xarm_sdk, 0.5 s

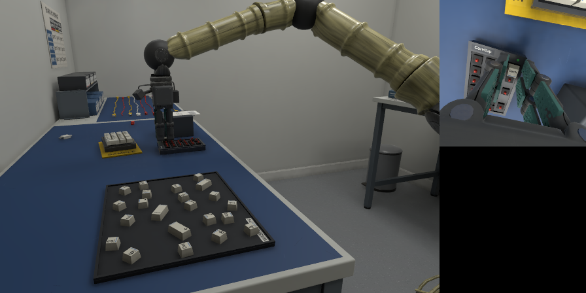R 849 -373 908, 0 0 -100, 32 -95 0, 24. Camera 652 521 1129, 3 -96 -28, -100 -3 -1
arm.set_servo_cartesian([848.8, -372.5, 907.5, 180.0, -0.1, 18.5])
arm.set_gripper_position(181)

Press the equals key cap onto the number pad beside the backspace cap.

arm.set_servo_cartesian([854.4, -302.2, 931.6, 180.1, -0.1, 8.2])
